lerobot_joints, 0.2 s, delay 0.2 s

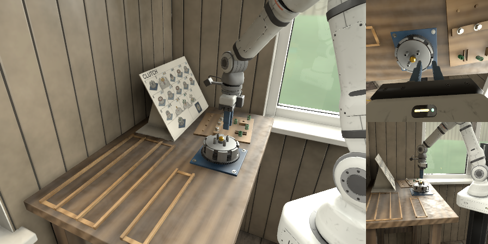R joints 83 20 115 0 45 -37, 118 -457 121, 0 0 -100, -71 -70 0, 26. Torso joints 504. Base. Camera 540 220 507, -31 -84 -44, -94 34 1
{"j1.pos": 82.8, "j2.pos": 19.6, "j3.pos": 115.2, "j4.pos": 0.2, "j5.pos": 45.0, "j6.pos": -37.5, "grip.pos": 23, "t1.pos": 503.7, "forward.pos": 0.0, "left.pos": 0.0, "turn_left.pos": 0.0}

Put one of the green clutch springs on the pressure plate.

{"j1.pos": 92.8, "j2.pos": 27.4, "j3.pos": 106.1, "j4.pos": 0.0, "j5.pos": 46.3, "j6.pos": -47.4, "grip.pos": 24, "t1.pos": 503.7, "forward.pos": 0.0, "left.pos": 0.0, "turn_left.pos": 0.0}
